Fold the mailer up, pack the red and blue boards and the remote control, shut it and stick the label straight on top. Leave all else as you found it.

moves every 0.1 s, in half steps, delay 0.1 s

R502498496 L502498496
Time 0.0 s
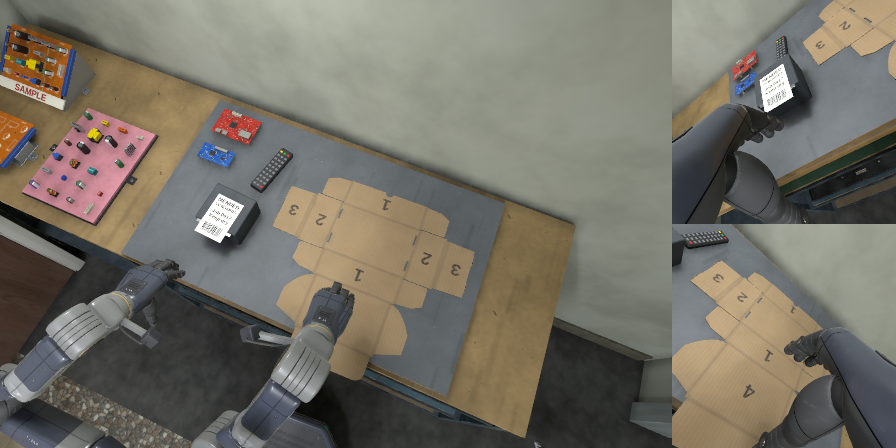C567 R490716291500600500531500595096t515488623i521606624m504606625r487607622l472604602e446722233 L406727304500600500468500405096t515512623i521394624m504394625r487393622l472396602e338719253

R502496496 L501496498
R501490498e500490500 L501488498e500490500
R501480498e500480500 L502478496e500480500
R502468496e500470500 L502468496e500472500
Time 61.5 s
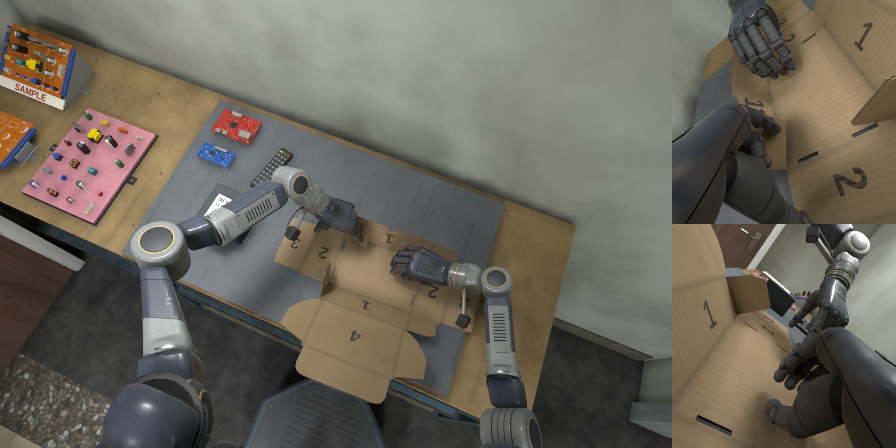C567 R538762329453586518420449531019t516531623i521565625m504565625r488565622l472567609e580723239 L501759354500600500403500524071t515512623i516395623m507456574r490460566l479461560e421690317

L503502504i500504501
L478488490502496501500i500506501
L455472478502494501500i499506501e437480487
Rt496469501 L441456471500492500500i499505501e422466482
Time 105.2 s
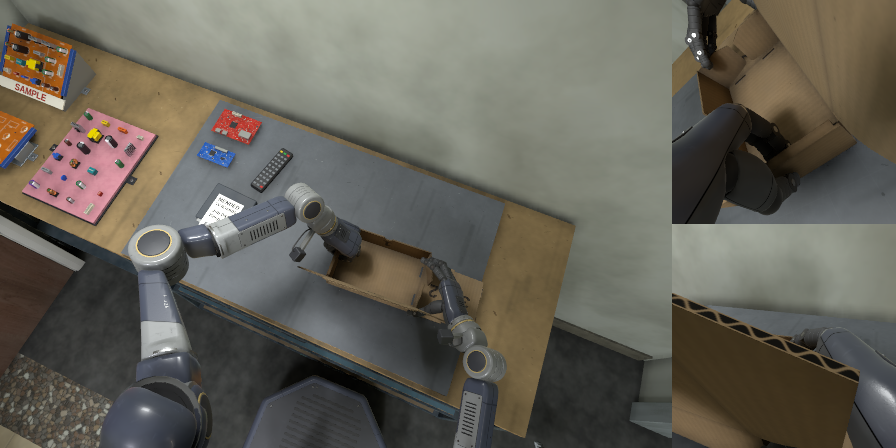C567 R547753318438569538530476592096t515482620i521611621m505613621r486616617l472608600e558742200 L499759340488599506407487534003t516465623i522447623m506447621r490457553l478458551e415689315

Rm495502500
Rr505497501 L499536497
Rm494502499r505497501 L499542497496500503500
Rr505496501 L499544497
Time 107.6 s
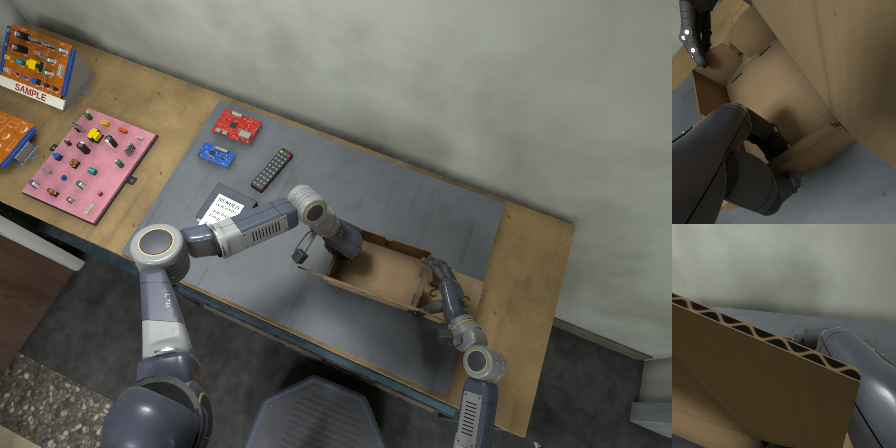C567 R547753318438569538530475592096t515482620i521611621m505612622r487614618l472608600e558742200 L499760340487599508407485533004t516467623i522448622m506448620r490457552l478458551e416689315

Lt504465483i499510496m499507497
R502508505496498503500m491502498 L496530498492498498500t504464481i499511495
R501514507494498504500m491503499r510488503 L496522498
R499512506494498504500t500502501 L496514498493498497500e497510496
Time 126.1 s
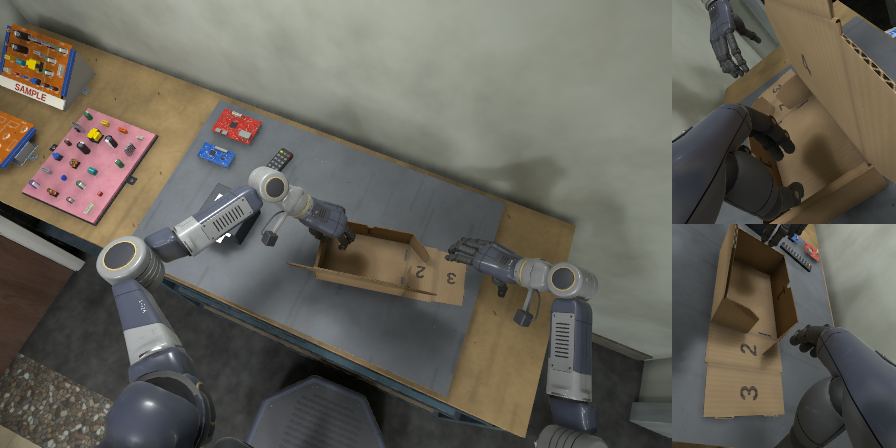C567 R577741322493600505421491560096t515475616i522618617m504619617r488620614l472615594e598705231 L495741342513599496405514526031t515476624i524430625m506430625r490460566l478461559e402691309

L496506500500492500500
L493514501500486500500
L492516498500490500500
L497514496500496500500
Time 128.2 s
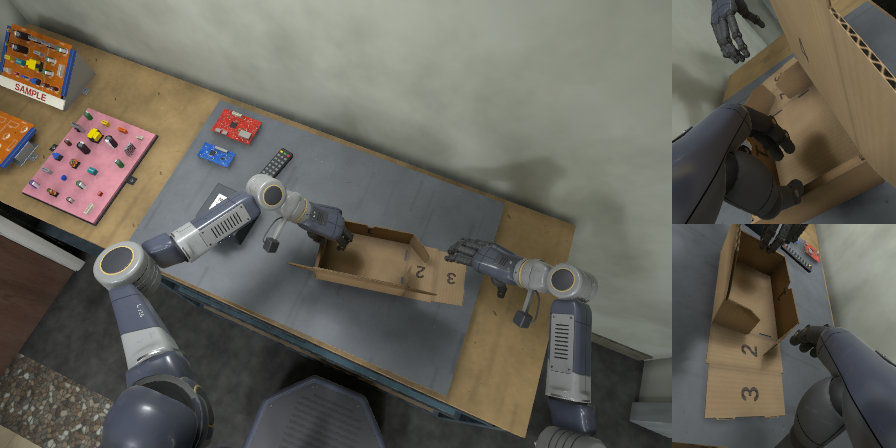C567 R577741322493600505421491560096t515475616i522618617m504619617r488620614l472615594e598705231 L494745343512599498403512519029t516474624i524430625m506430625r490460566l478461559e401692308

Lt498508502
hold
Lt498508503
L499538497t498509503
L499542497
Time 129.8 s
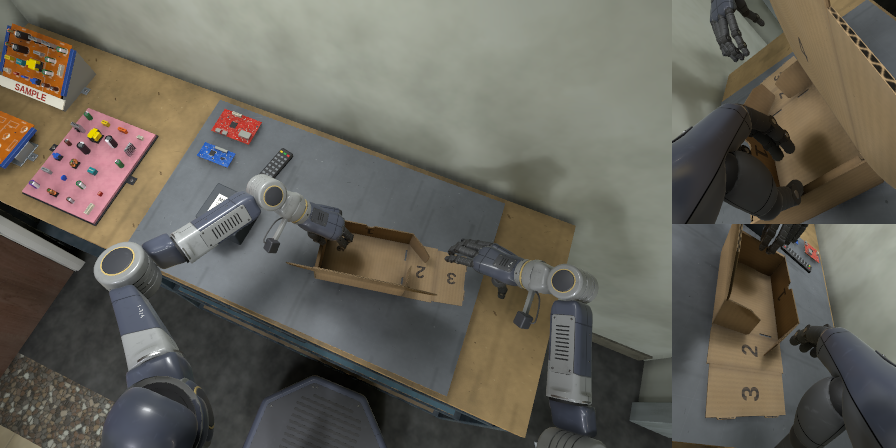C567 R577741321493600506421491560096t515475616i522618617m504619617r488620614l472615594e598705231 L494745342512599498403512519029t515475624i524430625m506430625r490460566l478461559e401692308

L497494501e494502495
L493480501499500497500t499511501e492488498
L480482499503500504500t499504500
L470494499503500512500t501492499
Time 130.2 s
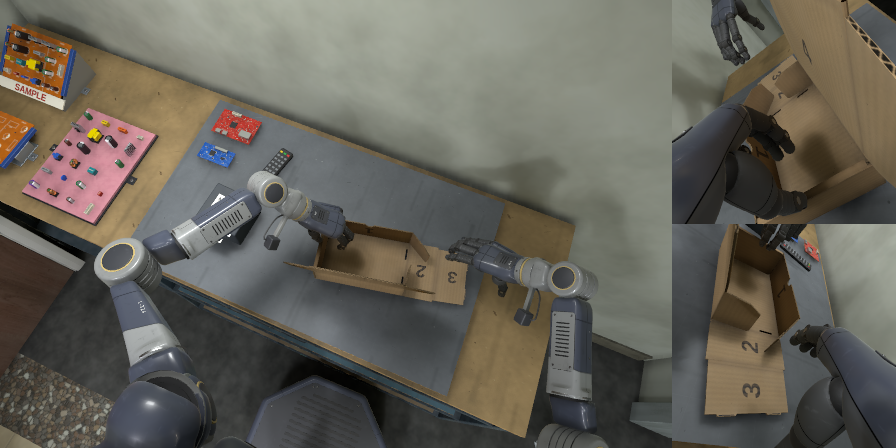C567 R578741323493600505421491560096t515475616i522618617m504619617r488620614l472615594e599705231 L493743343511599497403511519042t513487626i524430625m506430625r490460566l478461559e399690308

L474520499503500517500t502489498
L487542500505500518500
L497554501504500515500e521500512
L500554500502500514500
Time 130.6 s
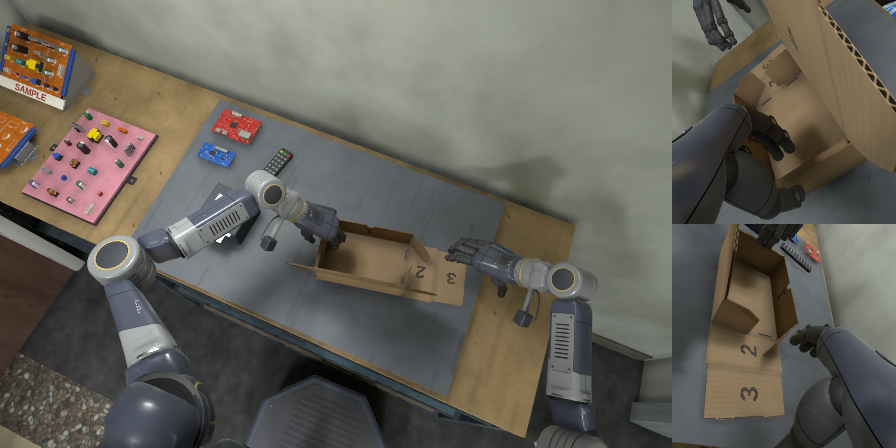C567 R577741322493600505421491560096t515475616i522618617m504619617r488620614l472615594e599705231 L488747343500600500402500520032t515478625i524430625m506430625r490460566l478461559e400688309

L501546498503500512500
L502536496504500511500
L500520496
hold
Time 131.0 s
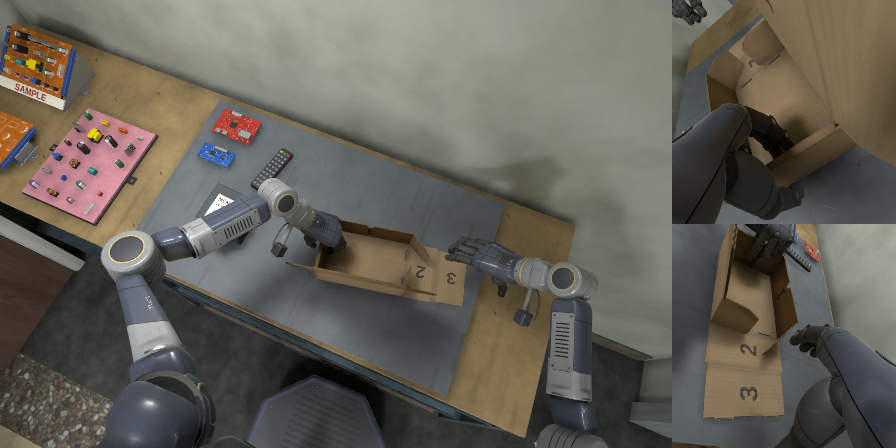C567 R577741322493600505421491560096t515475616i522618617m504619617r488620614l472615594e598705231 L488757344490599502402490519031t515477624i524430625m506430625r490460564l478461559e404689311

Lr500500503
hold
Lt500497500i500504500m500504500
Lt500496500i500505500
Lt500496500m500504500r500500503
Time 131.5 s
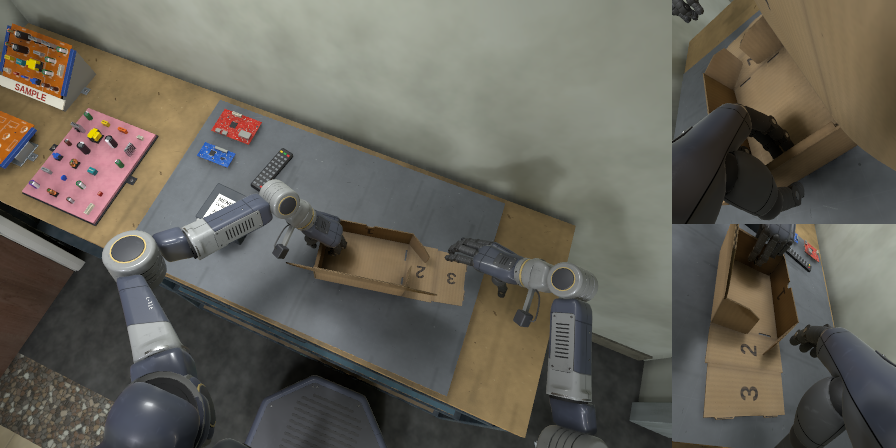C567 R577741322493600505421491560096t515475616i522618617m504619617r488620614l472615594e598705231 L488757344490599503402490519028t515475624i524432625m506432625r490460563l478461559e404689311

Lt500496500i500505500m500505500
Lt500496500i500505500
Lt500496500i500505500m500505500
Lt500496500i500505500m500505500
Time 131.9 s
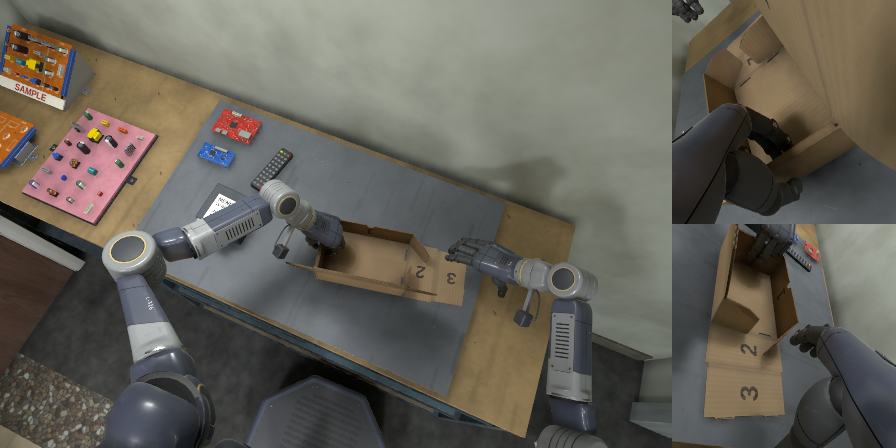C567 R577741322493600505421491560096t515475616i522618617m504619617r488620614l472615594e598705231 L488757344490599503402490519017t515470624i524439625m506438625r490460563l478461559e404689311

Lt500496500i500505500m500505500
Lt500496500i500505500m500505500
Lt500496500i500505500m500505500
Lt499500500i499501500m500501500
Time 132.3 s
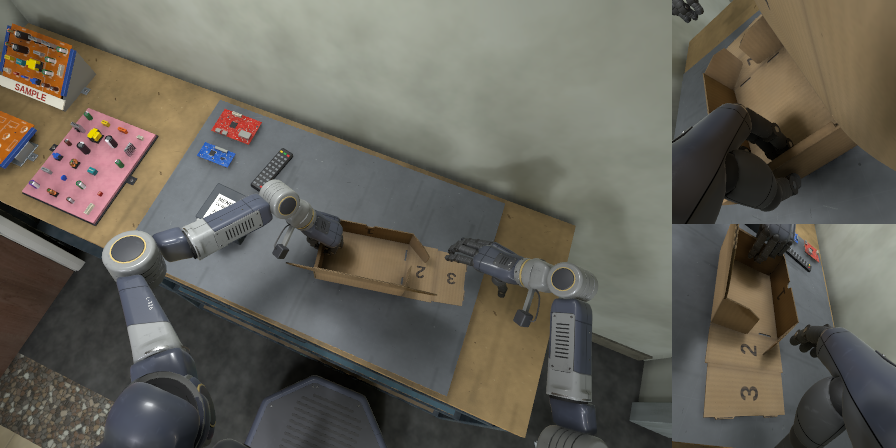C567 R577741322493600505421491560096t515475616i522618617m504619617r488620614l472615594e598705231 L488757344490599503402490519008t515466624i524443626m506443625r490460563l478461559e404689311

Lt501487496i498507497m500505497r500500501l501500499
Lt503474489i497513494m499511493r500499499l501500497
Lt505465483i496518492m499516491r500499497
Li496516492m499514492
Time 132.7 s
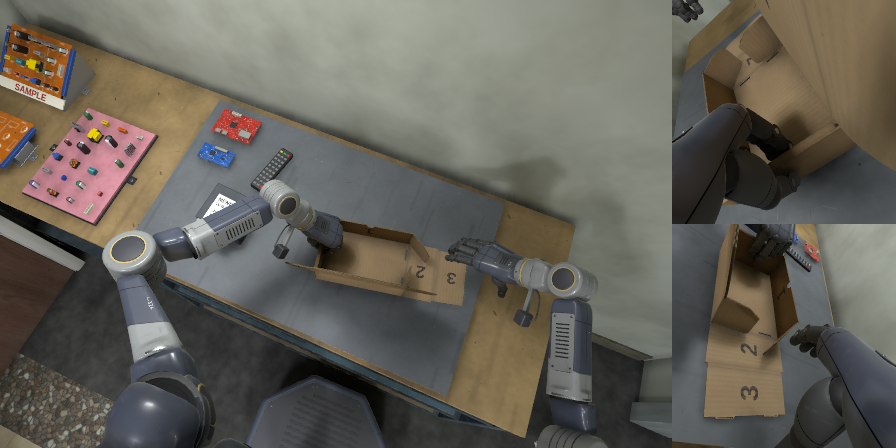C567 R577741322493600505421491560096t515475616i522618617m504619617r488620614l472615594e598705231 L488758344490599503402489519004t515464624i523445625m506445624r490459562l479461557e404689311

Li497517492m499515492r500499497l501499498
Ll501499498
Lr500499497l500499498
Lt504466483i495516493m503514493l500500498
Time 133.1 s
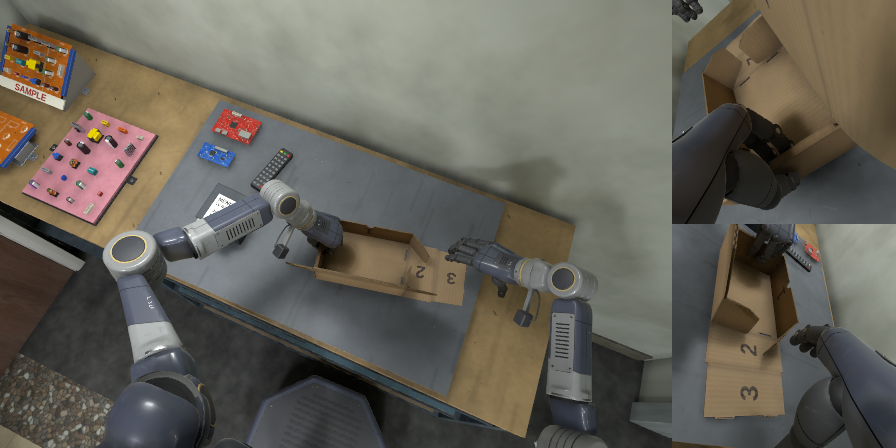C567 R577741322493600505421491560096t515475616i522618617m504619617r488620614l472615594e598705231 L489758344490599503402490519003t516465624i526447625m501446624r490458559l479460554e404689311

hold
Lr500499498l500499498
hold
hold
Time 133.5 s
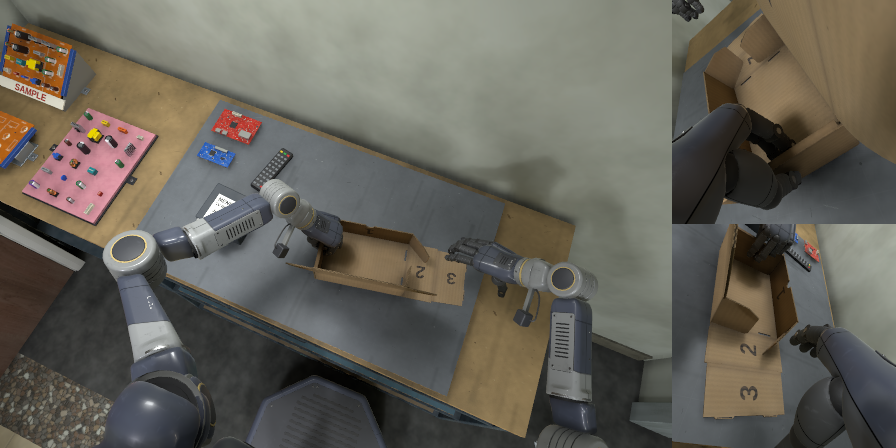C567 R577741322493600505421491560096t515475616i522618617m504619617r488620614l472615594e598705231 L488758344490599503402490519003t517464624i527446625m508446624r490457557l478459552e404689311

L499504493497508501500
L502504492497518501500
L503504493500520500500i493517492m497513493l500499499
L505504494500520500500
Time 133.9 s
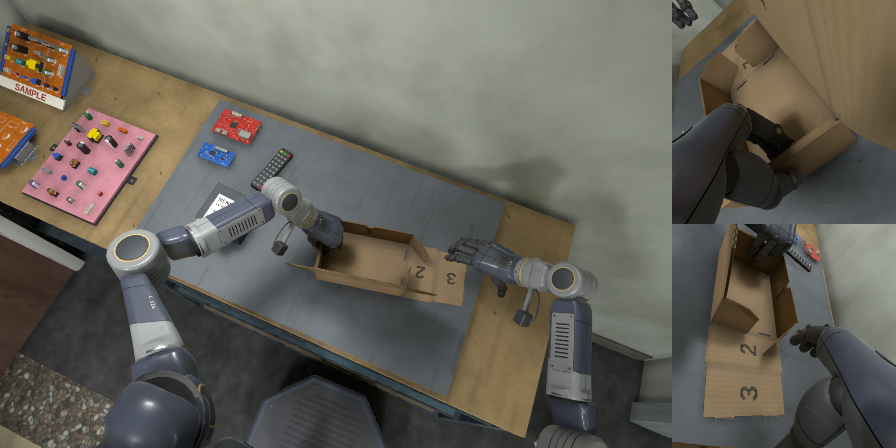C567 R577741322493600505421491560096t515475616i522618617m504619617r488620614l472615594e598705231 L489758344490599503405490528003t518465624i527446625m506447624r490457556l478458552e406690312

L508504493499520502500
L508504493500520500500e523498511
L509504495498522499500
L509504495498520499500t499465482i492518491m503509495
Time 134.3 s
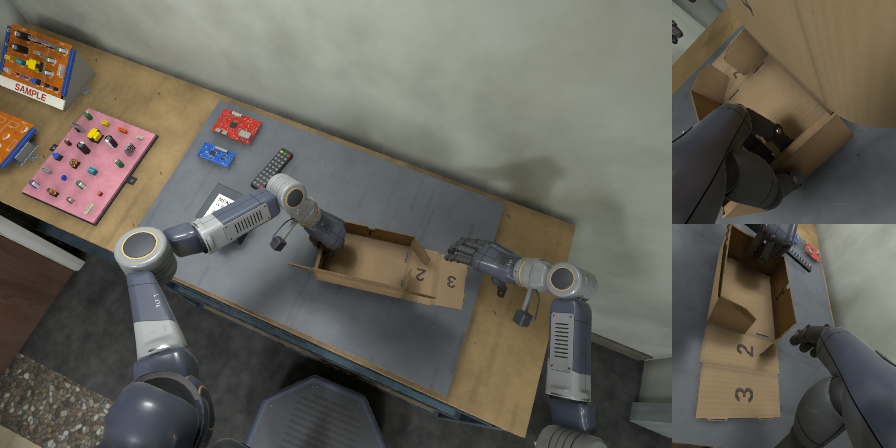C567 R577741322493600505421491560096t515475616i522618617m504619617r488620614l472615594e598705231 L490758344490599505410489541003t520466624i527446625m502450622r490457556l478458551e410689313

L507504495498512499500
hold
L500504496500496500500t497464482i491518491m502507496
L500504496500488500500
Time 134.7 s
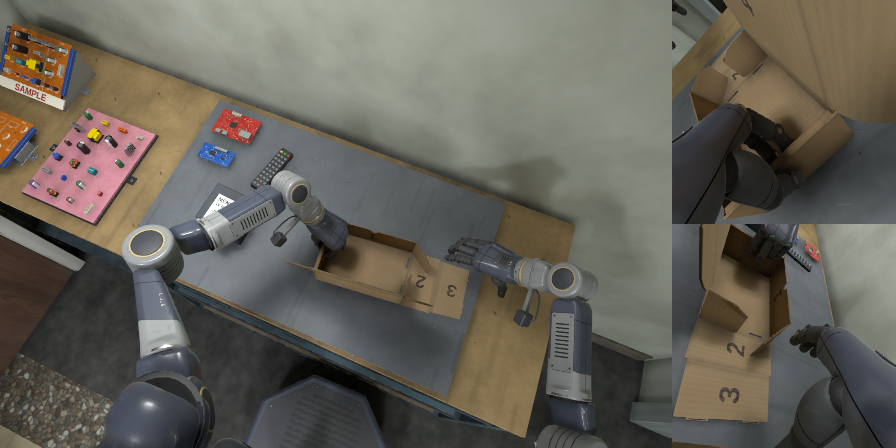C567 R577741322493600505421491560096t515475616i522618617m504619617r488620614l472615594e598705231 L491758344490599505411489544003t520466624i528446625m505450623r490457556l478458551e411689314

L500504496500486500500t496464482i491518491m501506497
L503504495500488500500
L502504496498492499500m498506497
hold
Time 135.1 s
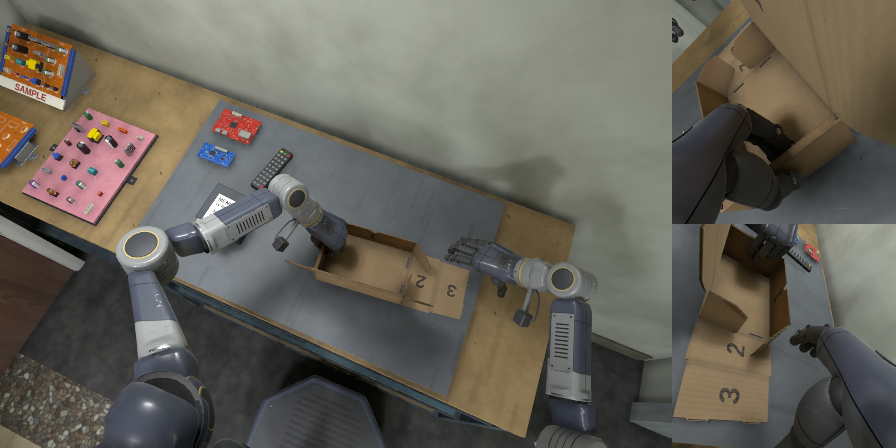C567 R577741322493600505421491560096t515475616i522618617m504619617r488620614l472615594e598705231 L490758343490599504407489535003t517466624i526447625m507448624r490457556l478458551e409689313

hold
Rt500501500i499500500m500499501 Lm500509496
Rt500503502i497497502m499488503r499492503l499500500 L504504497
Rt500507505i495492505m500449494r499459503l501479511
Rt502510506i495489506m501432470r501427478l504442507 Lm499507497
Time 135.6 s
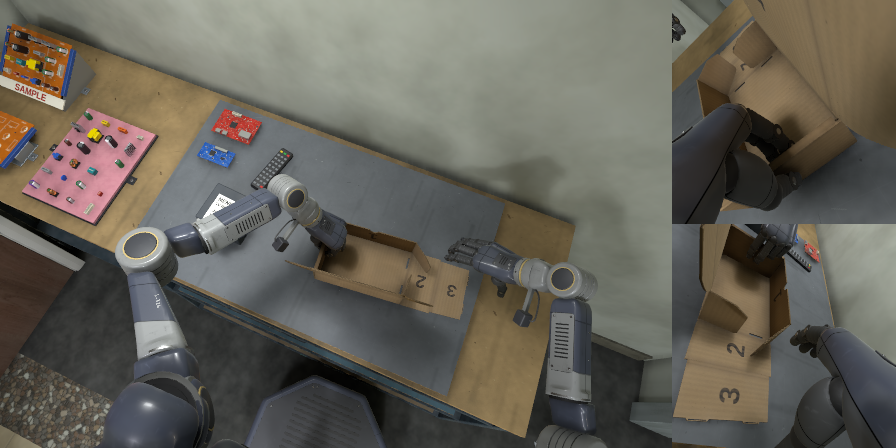C567 R577741322493600505421491560096t515476617i520617618m504611620r487615616l472614595e598705231 L490758343490599503407489535003t517466624i526447625m507448624r490457556l478458551e409689313

Rt501510505i496490505m502443456r503433453l507427479
Rt500507503m502474468r502464454l506448455
Rm501494486
Rm501499493r501499491l501498483
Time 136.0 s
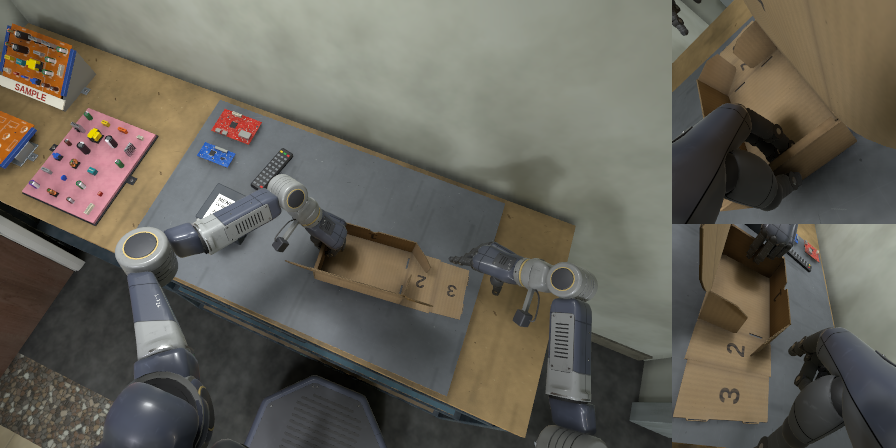C567 R577741322493600505421491560074t516487623i515606624m506544580r490540573l479538571e598705231 L490758343490599503407489535003t517465624i526447625m506448624r490457556l478458551e409689313

Rr500500495
Rr500500498l500500498 L504508497503500504500t499462480i493519490m500508496
Rr500500498l500500498 L502514496506500514500
R491504509497500496500 L500520496507502521500
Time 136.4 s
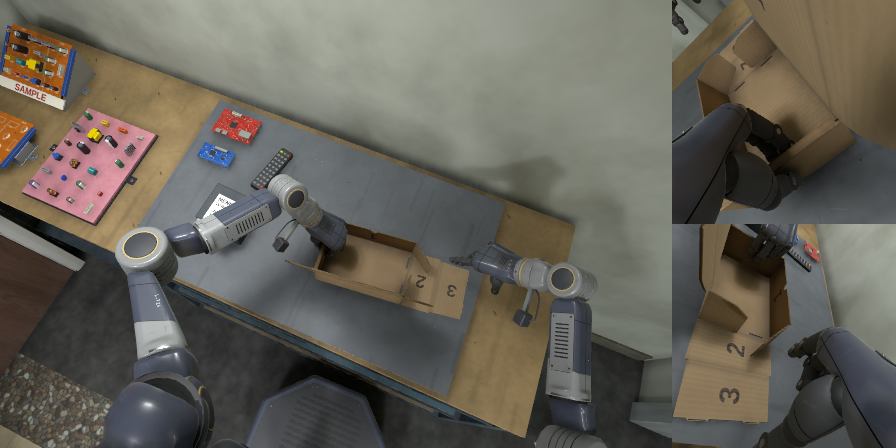C567 R577741322493600505421491560072t515487623i515605624m507544574r490540567l479538562e598705231 L490758343487599505407486534003t517465624i525447625m507447624r490457556l478458551e411688314

R475514533495498493500l500501499 L499528497508502524500e532480516
R465526545494498490500 L496530498506502519500t504462481i496517492m498514492e529482514
R465540541494498490500 L494528499504502511500e517498506
R472550526496498494500
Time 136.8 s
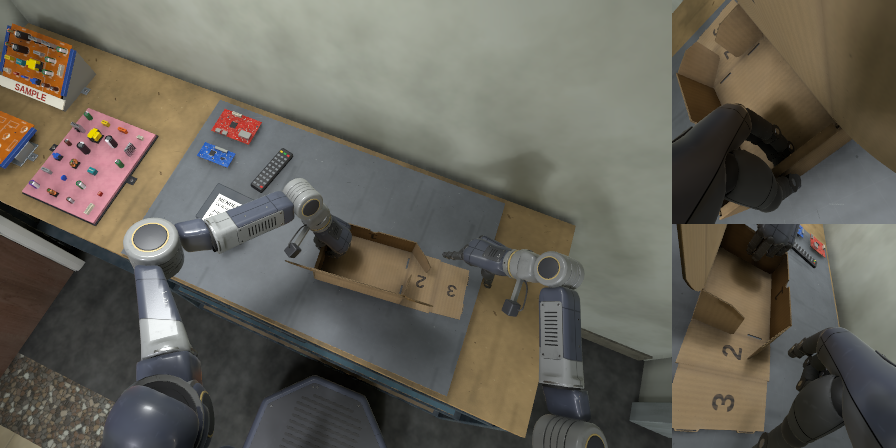C567 R572745328498600501420498560072t515488623i515605624m507544574r490540566l478539560e595703240 L490759342474596510410472534004t514467624i519448624m505448623r490457556l478458551e415683316

R483554507
R484542488
R473522473
R457508470500502500500
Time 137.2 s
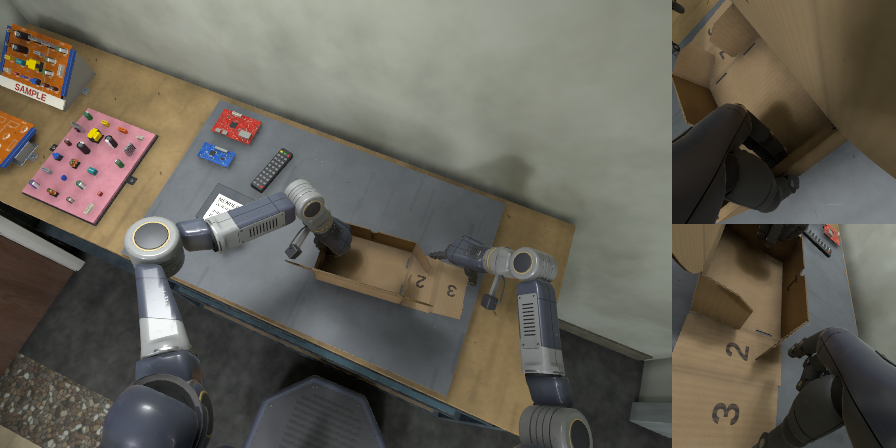C567 R568755328500600500419500559072t515488623i515605624m507544574r490540566l478539560e593709238 L490759342474596510411472535004t513467624i517448624m502448623r490457556l478458551e415683316

R445502476498504499500e503514479
R438500490500506500500e499508493
R437500505500508500500i501501500e493506505
R440500518500510500500e489502519
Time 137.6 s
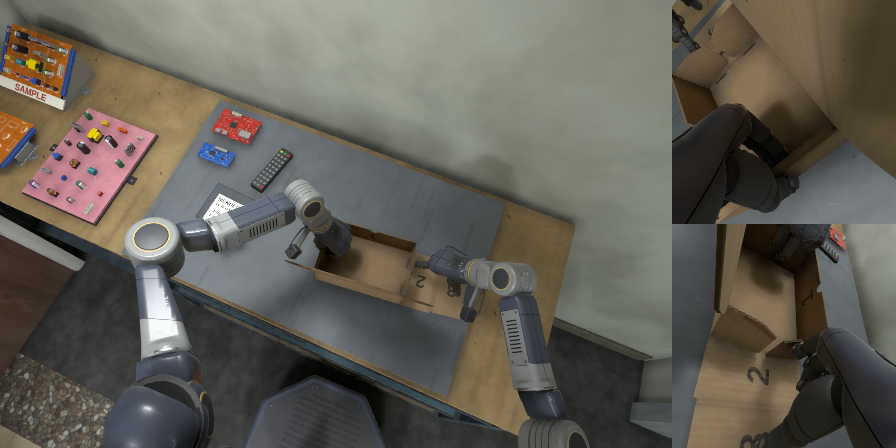C567 R555755324500600500422500562072t515488623i515605624m507544574r490540566l478539560e593711236 L490759342474596510411472535004t513467624i517448624m502448623r490457556l478458551e415684316

R448500528500512500500
R458500535500514500500
R472500540500516500500i500502499
R484500532500512500500
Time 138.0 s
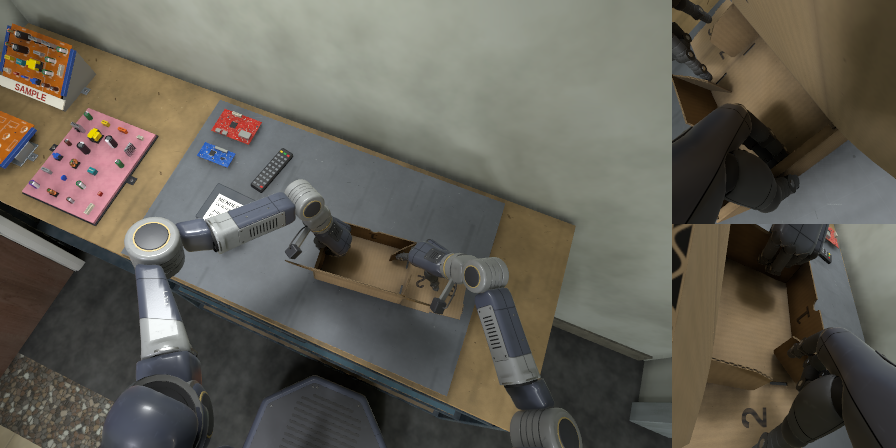C567 R545755330500600500428500570072t515488623i516604624m507544574r490540566l478539560e589711242 L490759342474596510411472535004t513467624i517448624m502448623r490457556l478458551e415684316

Ri500503499
R505498494500498500500
R518496471500492500500
R527488462500490500500
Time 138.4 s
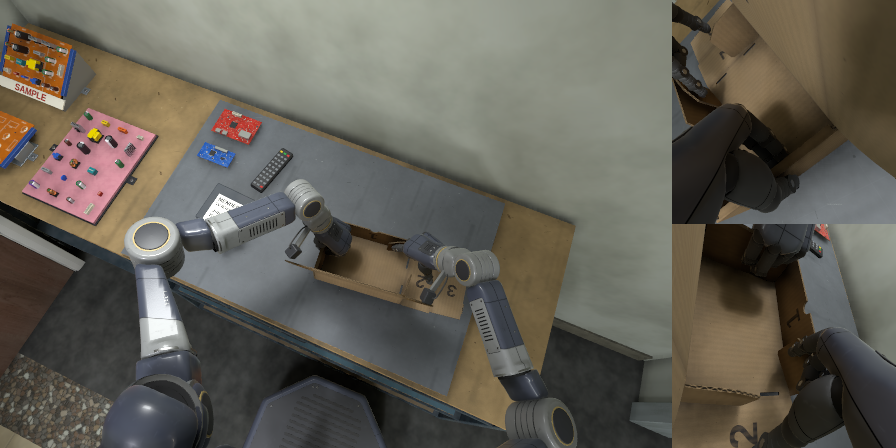C567 R545755331501600500430500571073t515488623i516607623m507544574r490540566l478539560e590711241 L490759342474596510410472535004t513467624i517448624m502448623r490457556l478458551e415684316

R528472465500490500500
R531456473499490502500e524482478
R536444480501492503500e526474484
R550450484503492504500i500499500
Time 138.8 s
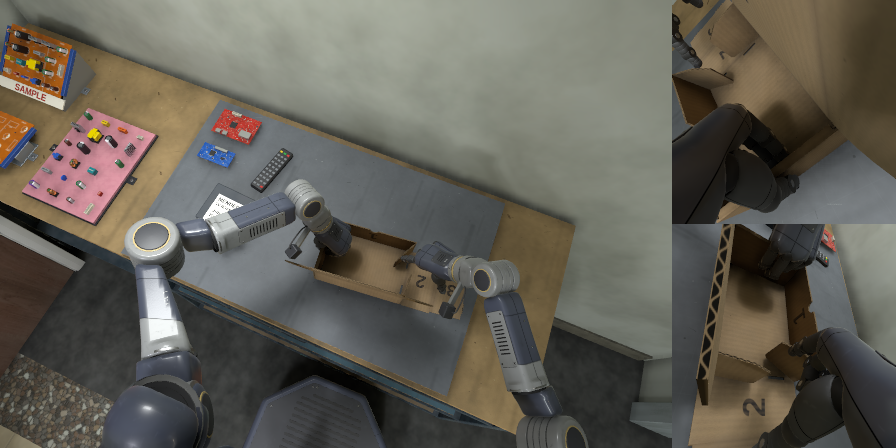C567 R552747324500600501425500566073t515488623i516607623m507544574r490540566l478539560e595708236 L490759342474596510410472535004t513467624i517448624m502448623r490457556l478458551e415684316

R570472483504490506500
R577492484505490509500
R567500486505492509500
R545502491505496504500
